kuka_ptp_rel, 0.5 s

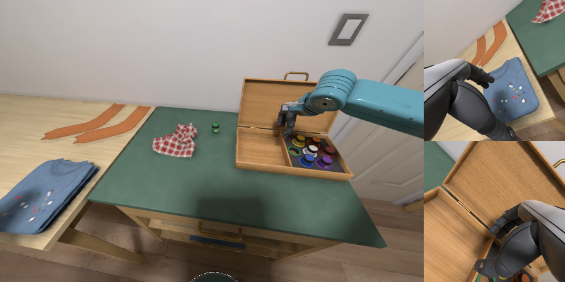R joints 102 65 -86 113 58 -77 65, 563 -323 129, 0 0 -100, 97 -24 0, 51, tips 15 14 124, 21 80 126, 4 80 125. L joints -22 57 81 133 87 -101 10, 312 474 200, 0 0 -100, -100 0 0, 96, tips 15 12 123, 21 -106 124, 4 -106 125. Torso joints 211. Base. Head -7 45. Camera 191 -10 467, 70 -9 -70, -12 -99 0

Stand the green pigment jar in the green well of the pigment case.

R: PTP_REL {A1 1.06, A2 -20.46, A3 -1.43, A4 -11.16, A5 -1.51, A6 -2.80, A7 4.93}
R: GRIP(53.4)
